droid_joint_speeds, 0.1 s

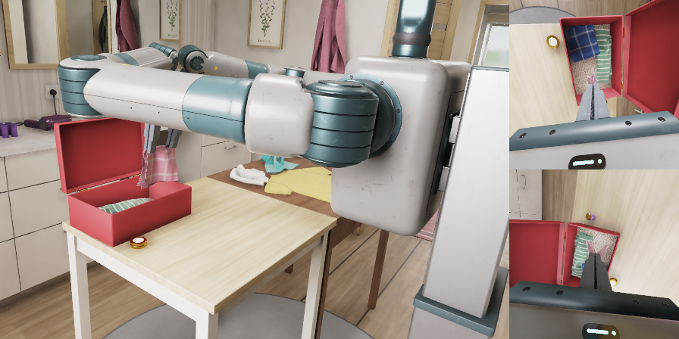R joints 88 19 -79 85 -105 91 150, 720 -42 236, 25 6 -97, -96 -8 -25, 2. L joints 91 20 -84 88 78 -87 -20, 716 45 237, 27 -7 -96, 96 7 26, 3. Torso joints 716. Base. Camera -161 769 534, 55 -78 -30, -80 -59 7

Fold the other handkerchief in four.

[-0.07, -0.08, -0.07, -0.27, -0.22, -0.23, -0.20, 1.00, -0.09, -0.09, -0.04, -0.30, -0.23, 0.20, -0.17, 1.00, 0.000, 0.000, 0.000, 0.00]
